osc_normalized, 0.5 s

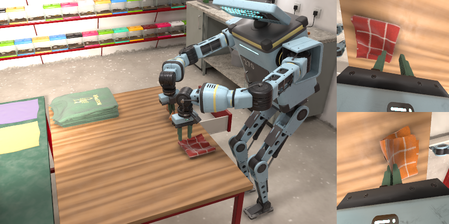R 573 -46 838, -10 0 -99, -99 1 10, 3. L 615 218 860, 0 0 -100, 100 3 0, 36. Base. Camera 1106 1312 1693, -30 -81 -50, -93 36 -2

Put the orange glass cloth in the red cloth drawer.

[-0.014, 0.001, 0.031, 0.000, 0.000, 0.000, 0.95, 0.000, 0.000, 0.000, 0.000, 0.000, 0.000, 0.34, 0.000, 0.000, 0.000]
